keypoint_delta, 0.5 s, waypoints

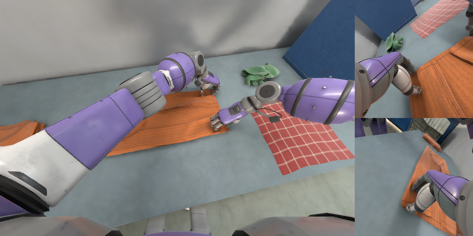R 207 504 223, -1 100 0, -98 -1 -20, 44, tips 15 17 125, 21 76 126, 4 76 126, -12 78 121. L 168 505 424, 0 100 0, -98 0 -21, 45, tips 15 -17 124, 21 -76 125, 4 -76 125, -12 -77 122. Base. Head 0 62. Camera 1322, 0 88 47, 100 0 0

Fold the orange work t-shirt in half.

R491504498491500498513500502t500507499i500496500m500495500r500496500 L492504498510500502490500498t500495501i500506500m499505500r500506500 B500500500 E500500
